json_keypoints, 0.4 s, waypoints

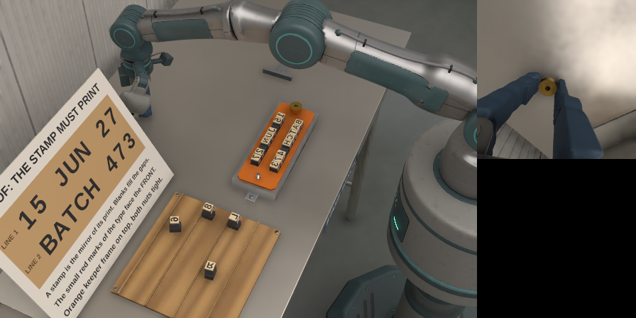R 779 -181 17, 0 0 -100, -34 94 0, 29. Base. Camera 446 913 1129, 6 -65 -76, -100 -10 0
{"arm": {"points": [779.1, -180.4, 136.8, 787.4, -203.6, 16.8, 770.7, -157.6, 16.7]}, "base": [0.0, 0.0, 0.000]}

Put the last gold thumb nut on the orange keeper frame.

{"arm": {"points": [779.4, -180.5, 176.8, 784.9, -196.9, 56.8, 773.2, -164.3, 56.8]}, "base": [0.6, 0.3, 0.000]}
